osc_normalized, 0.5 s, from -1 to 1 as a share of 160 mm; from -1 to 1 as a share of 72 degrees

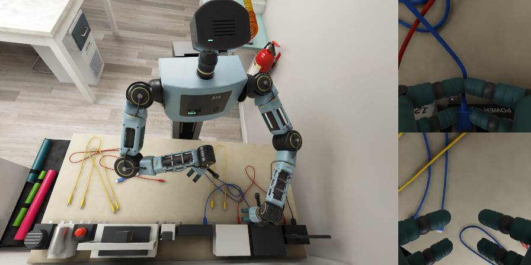R 300 -21 101, 0 0 -100, 61 -79 1, 26, tips 19 -21 109, 19 21 109, -19 21 109, -19 -21 109. L 550 204 26, 2 0 -100, 21 98 1, 0, tips 19 5 108, 19 -6 108, -19 -14 107, -19 13 107. Base. Camera 515 -182 984, -42 21 -88, 20 97 13

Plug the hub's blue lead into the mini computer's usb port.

[0.006, 0.000, -0.002, 0.000, 0.000, 0.000, 0.54, 0.000, 0.000, 0.000, 0.000, 0.000, 0.000, 0.000, 0.000, 0.000, 0.000, 0.000, 0.000, -0.051, 0.009, -0.004, 0.000, 0.000, 0.000, 1.00, 0.000, 0.075, 0.032, 0.000, -0.082, 0.051, 0.000, -0.063, 0.046, 0.000, 0.060, 0.046, 0.002, 0.000, -0.001]
